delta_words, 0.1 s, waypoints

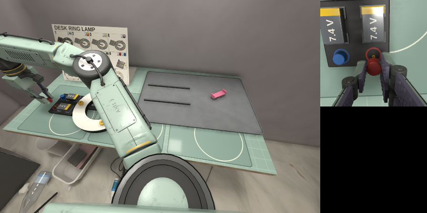R -530 423 381, 0 100 0, -20 0 -98, 20. Base. Head 3 52. Camera 508, 0 79 62, 100 0 0

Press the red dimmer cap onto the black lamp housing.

R away 1 close 10 B500500500 E501500
